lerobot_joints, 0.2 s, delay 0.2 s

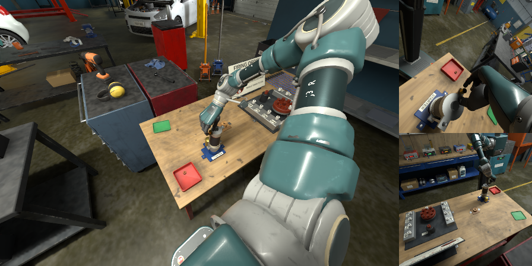R joints -38 126 -5 96 -10 56 58, 411 -352 1059, 0 -1 -100, -7 100 -1, 14, tips 15 27 125, 15 67 125, 7 44 74, -10 40 66, -22 40 59. Torso joints 833. Base. Head -38 50. Camera 113 -54 1550, 50 -39 -77, -62 -79 0
{"j1.pos": -38.0, "j2.pos": 126.0, "j3.pos": -5.0, "j4.pos": 95.6, "j5.pos": -10.1, "j6.pos": 55.7, "j7.pos": 57.9, "grip.pos": 15, "thumb_x.pos": 14.9, "thumb_y.pos": 26.5, "thumb_z.pos": 124.5, "index_x.pos": 15.3, "index_y.pos": 67.4, "index_z.pos": 125.2, "middle_x.pos": 6.7, "middle_y.pos": 43.6, "middle_z.pos": 74.2, "ring_x.pos": -10.0, "ring_y.pos": 40.3, "ring_z.pos": 65.7, "little_x.pos": -21.6, "little_y.pos": 39.5, "little_z.pos": 59.2, "t1.pos": 833.4, "forward.pos": 0.0, "left.pos": 0.0, "turn_left.pos": 0.0, "pan.pos": -38.0, "tilt.pos": 50.1}

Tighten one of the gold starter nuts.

{"j1.pos": -51.6, "j2.pos": 135.1, "j3.pos": 8.6, "j4.pos": 87.9, "j5.pos": -26.6, "j6.pos": 77.3, "j7.pos": 28.7, "grip.pos": 14, "thumb_x.pos": 14.8, "thumb_y.pos": 26.6, "thumb_z.pos": 124.5, "index_x.pos": 15.3, "index_y.pos": 67.7, "index_z.pos": 125.1, "middle_x.pos": 6.6, "middle_y.pos": 43.7, "middle_z.pos": 74.4, "ring_x.pos": -10.0, "ring_y.pos": 39.5, "ring_z.pos": 66.2, "little_x.pos": -20.6, "little_y.pos": 38.8, "little_z.pos": 59.5, "t1.pos": 833.4, "forward.pos": 0.0, "left.pos": 0.0, "turn_left.pos": 0.0, "pan.pos": -37.9, "tilt.pos": 50.0}
